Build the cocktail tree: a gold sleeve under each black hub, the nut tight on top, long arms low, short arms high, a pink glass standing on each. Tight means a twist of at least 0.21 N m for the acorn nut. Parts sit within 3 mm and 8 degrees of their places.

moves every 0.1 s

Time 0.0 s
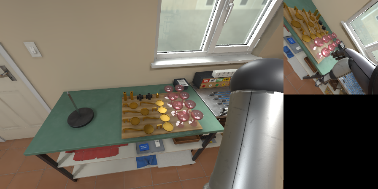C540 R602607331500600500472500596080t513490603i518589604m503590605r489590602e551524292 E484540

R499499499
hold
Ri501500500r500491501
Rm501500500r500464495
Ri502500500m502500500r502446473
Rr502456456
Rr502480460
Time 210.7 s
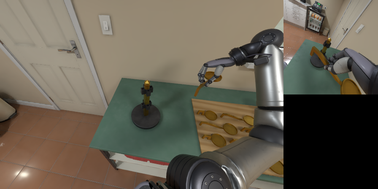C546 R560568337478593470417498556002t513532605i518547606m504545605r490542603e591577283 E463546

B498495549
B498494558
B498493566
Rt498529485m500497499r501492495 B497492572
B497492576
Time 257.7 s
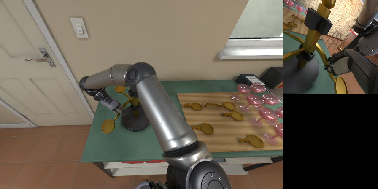C546 R470614336532594512571484432002t513531604i519546606m504546606r489542602e497547316 E463546

R489502474500510500500
R489505466500518500500
R493507463500525500500
R498509464500530500500
R502509468500531500500
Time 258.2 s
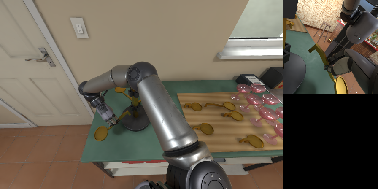C546 R467617322534594502546485413002t513531604i518546606m504546606r489542602e498546317 E463546

R504508473500529500500
R503506480500522500500
R502503489499513500500
hold
R500499498
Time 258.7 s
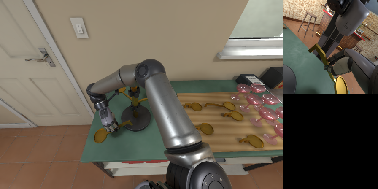C546 R468620315534594493523484404002t513531604i518546606m504546606r489542602e504545319 E463546

hold
hold
R498506497501500501500
R497514496
R495522495500501500500
R494524494500501500500
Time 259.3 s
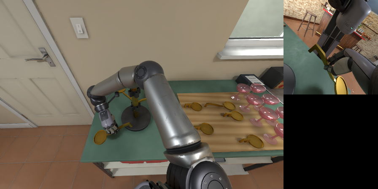C546 R467624314533594493523485404002t513531604i518546606m504546606r489542602e502548319 E463546

R494526494500501500500
R495525493
R495524494500501501500t500524488i498484492m500490494r501497498
R496521495
R500520497
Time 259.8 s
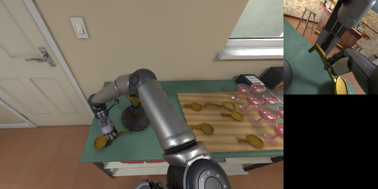C546 R465635312533594492522484404002t513531604i518546605m505545605r489541601e498555320 E463546

R504519500501501500500
R507520502
R508521502
R506520502t500526488m499491495r501499500
R504516501
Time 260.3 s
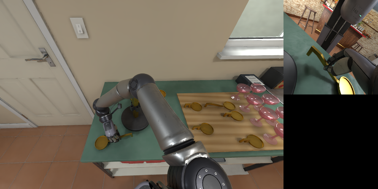C546 R467644313532594492521485403002t513530604i518545605m504544605r489541600e498560321 E463546

R502510500r500501501
hold
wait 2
Rt500521491i499489495m501493496r500501501
Rt500507498i500496499m501498499
Rt500499500i500501500m500501500r500501500
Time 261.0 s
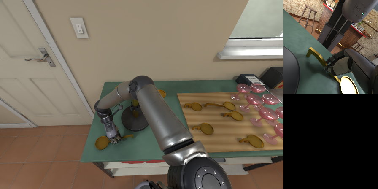C546 R468647313532594492521485403004t513529605i518546605m502545605r490541599e498561321 E463546

Rt500498500i500502500m500502500r500502500
Rt500497500i500503500m499503500r500504500
Rt500496500i500504500m500504500r500504501
Rt500490500i500512500m500513500r499514502
Ri500513500m501514500r500513502
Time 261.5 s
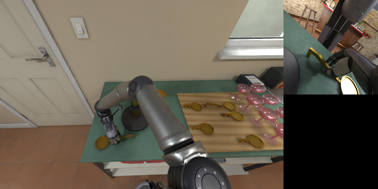C546 R468647313533594492521485403020t513521605i518554605m502554605r489551601e497562321 E463546

hold
Ri499505500r500508501
hold
hold
hold
hold
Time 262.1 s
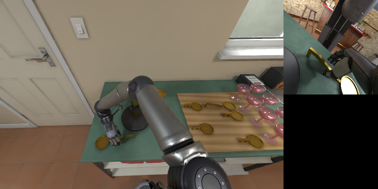C546 R468647313533594492521485403032t512517605i517561605m503561605r489561602e497562321 E463546

R500501500509496497500t500505500i500496500m501496500r500496500
R501503500517493495500t500506499i500497499m501499500
R501502499516493495500t501515496i500492498m500497499
R500500498510496497500t500503499i500498500m500499500
Rt501510497i500494499m500497499
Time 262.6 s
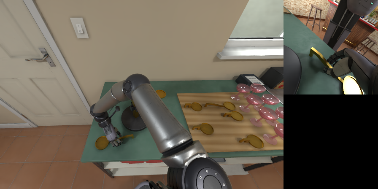C546 R468648314537592510527499404017t513527602i517555604m503559604r489558602e494558318 E463546

Rt500494502i500502501m500499501
Rt500502500i500498500m500499500
Rt499493502i500503501m500500501
hold
hold
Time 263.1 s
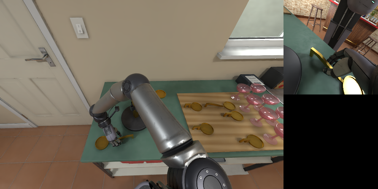C546 R468648314538592511528500404021t512523604i517556605m503557605r489558602e493557318 E463546

R500500499t500503500i500496500m500495500r500496500
Rt500505500
Ri500495500m500495500r500496500
Rt500503500i500495500m500495500r500496500
Rt500503500i500495500m500495500r500496500
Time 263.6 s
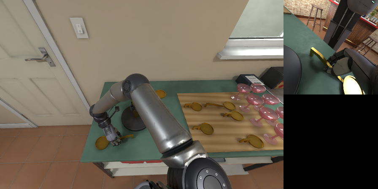C546 R468648314538592511527500404011t513527604i517550605m503551605r489552602e493557318 E463546

Rt500503500i500495500m500495500r500496500
Rt500503500i500495500m500495500r500495500
Rt500504500i500499500m500495500
Rt500501500i500498500m500498500r500494500
Rt501511496i500493497m500497498r500494500
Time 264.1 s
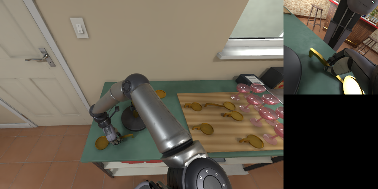C546 R468648314538592511527500404005t513529605i517547606m503546606r489545602e493557318 E463546

Rt502521491i499487494m500494496
Rt504528486i499483492m501492495r501496498
Rr501495498
Rt503527486
Rt502527487i500483492
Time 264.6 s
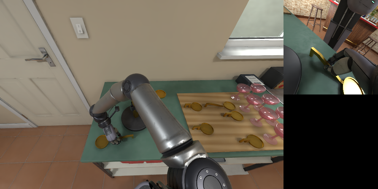C546 R468648314538592511528500404002t514531604i517546605m505545605r489543602e493557318 E463546

hold
hold
R499487500
R499474503500498500500
R496457511499491501500
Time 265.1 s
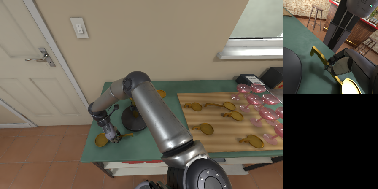C546 R468642315537592511529500404002t514531604i516546605m505545605r489542602e494555317 E463546

R495446519497485501500
R493439526496479501500
R494438529495477501500
R495442529495478501500
R497449528496481500500
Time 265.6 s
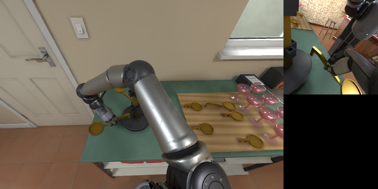C546 R465617327531594516557495418002t514531604i516546605m505545605r489542602e496544315 E463546

R500463523497485500500i500482492r501495498
R502478517499490500500
R502490509
R501496503500498499500
hold
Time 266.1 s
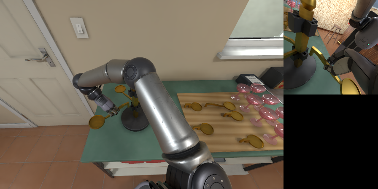C546 R465609333529594517566493425002t514531604i519546606m505545605r489542602e496541313 E463546

R500499499
hold
R501500500t500527487i497483492m499493497r501494497
R505503503499500499500
R509506506497499497500
R511507508497499495500
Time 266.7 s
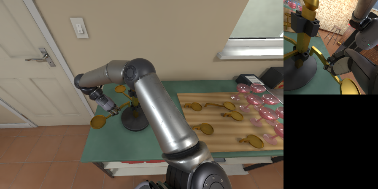C546 R467610334531594516566491426002t514531604i520546606m503544605r489542602e496542314 E463546

R510507508497499495500
R506504505
R503502502499499498500
hold
hold
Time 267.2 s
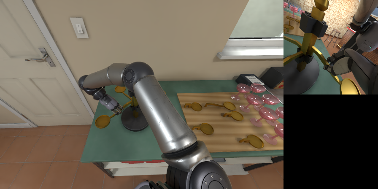C546 R470613337535593514567485427002t514531604i520546606m503544605r489542602e495545315 E463546

Rt499527486m501495497r502493497
hold
hold
R500500498
R500501498499500500500
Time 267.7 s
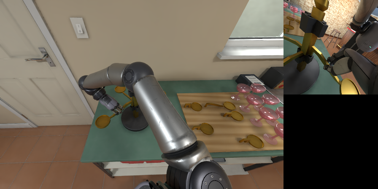C546 R470613337535592514567485427002t514531604i520546606m504544605r489541603e495545315 E463546

R500502498
R499502499
R498502499
R497501499t499527487i496482491m500495498r502493496
R497500499
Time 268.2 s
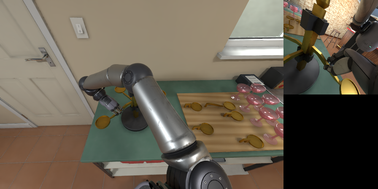C546 R469614337536593513567485427002t514530604i520546606m504544605r489541603e494547315 E463546

R497500499
R498499498501500502500
R500499498501500503500
R502498498502500505500e513493504
R504498498502499506500
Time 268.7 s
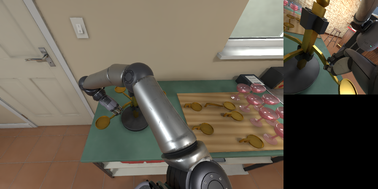C546 R469614337533593514567487427002t514530604i520546605m503544605r489541602e495546315 E463546

hold
R502499499501500503500
R500499499
hold
Rt498527487i497482491r502493496
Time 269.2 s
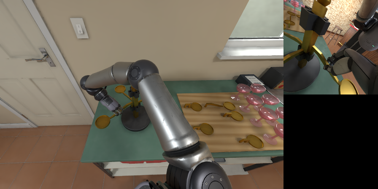C546 R470615337528595516568492427002t514530604i520546605m503544605r489541602e499544316 E463546

hold
R501497498497498503500
R502497498495497506500i499483492r501494497
R502500498496497506500
R502505498498499504500
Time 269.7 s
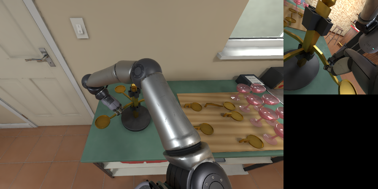C546 R470614336523596513570492429002t514530604i518546605m503544605r490541602e501544317 E463546

R500510499499500502500
R500512499
R500512499499500501500
R500510499499500502500
hold
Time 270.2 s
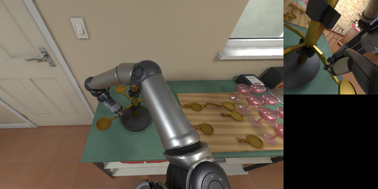C546 R470619336521597511571493430002t514530604i519546605m503544605r490541602e501546318 E463546

hold
R500500498
hold
hold
Rt498521491i498486494m500497498r500495497
Rt499507497i499495498m500499499r500498499
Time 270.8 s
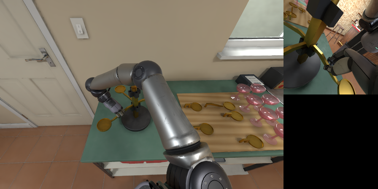C546 R470620336520597511571493429002t514530604i519546605m503544605r490541602e501546318 E463546

Rt500499500i500501500m500501500r500501500
Rt500498500i500502500m500502500r501502500
Rt500498500i500504500m500504500r500504500
R500499499t500497500i500504500m500505500r501505500
Rt499491500i499510500m500511500r500515501
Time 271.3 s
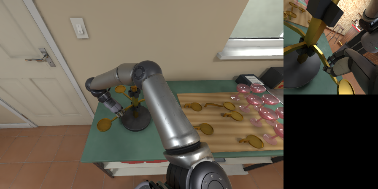C546 R470620336520597511571493429010t514526604i519550606m503548605r490545602e501546318 E463546

Rt499493500i499508500r500512500
Rt499497500
hold
Ri499500500
hold
Rr499501500
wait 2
